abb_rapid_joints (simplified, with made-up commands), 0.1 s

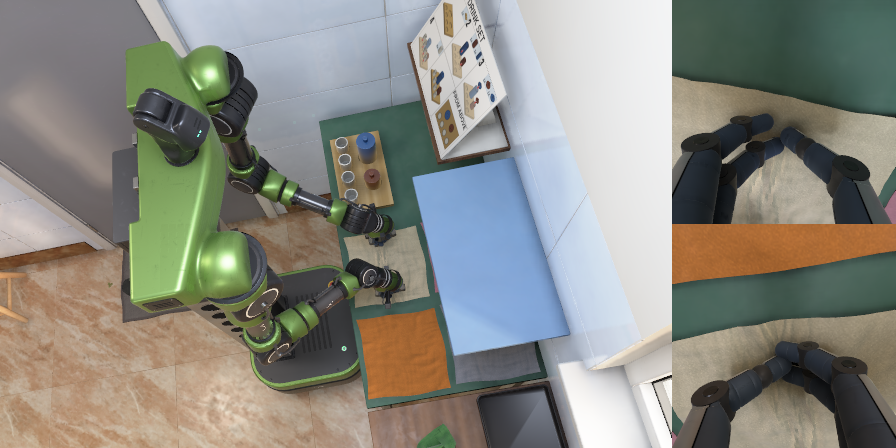R joints -32 -15 89 -34 -46 -124, 372 -89 14, 0 0 -100, -99 10 0, 0, tips 0 -2 139, 12 1 143, -12 4 142. L joints -30 -14 89 -30 -43 -131, 384 92 18, 0 0 -100, 100 5 0, 1, tips 0 6 146, 12 -18 147, -12 -6 147. Torso joints 758. Base. Camera 350 -612 1825, -6 40 -91, 98 -16 -13
T_ROB_R: MoveAbsJ [-32.2,-14.6,88.6,-33.7,-45.5,-124.1], v10, fine, tool0;
T_ROB_R: g_MoveTo 0.0;
T_ROB_R: Set_thumb [0.0,-2.2,139.2];
T_ROB_R: Set_index [11.5,1.3,142.9];
T_ROB_R: Set_middle [-11.5,3.6,141.9];
T_ROB_L: MoveAbsJ [-29.7,-13.9,88.6,-30.4,-43.3,-131.0], v10, fine, tool0;
T_ROB_L: g_MoveTo 0.6;
T_ROB_L: Set_thumb [0.0,5.6,145.8];
T_ROB_L: Set_index [11.5,-17.9,147.0];
T_ROB_L: Set_middle [-11.5,-6.3,146.8];
Set_torso [758.4];
Set_base [0.0,0.0,0.0];

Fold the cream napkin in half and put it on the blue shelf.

T_ROB_R: MoveAbsJ [-32.2,-14.6,88.5,-33.7,-45.4,-124.0], v10, fine, tool0;
T_ROB_R: Set_thumb [0.0,0.1,139.8];
T_ROB_R: Set_index [11.5,-4.1,141.9];
T_ROB_R: Set_middle [-11.5,0.7,142.4];
T_ROB_L: MoveAbsJ [-29.6,-14.0,88.3,-30.4,-42.8,-130.8], v20, fine, tool0;
T_ROB_L: g_MoveTo 0.1;
T_ROB_L: Set_thumb [0.0,2.7,145.8];
T_ROB_L: Set_index [11.5,-16.7,147.0];
T_ROB_L: Set_middle [-11.5,-0.9,146.9];
Set_base [0.0,-0.2,0.0];
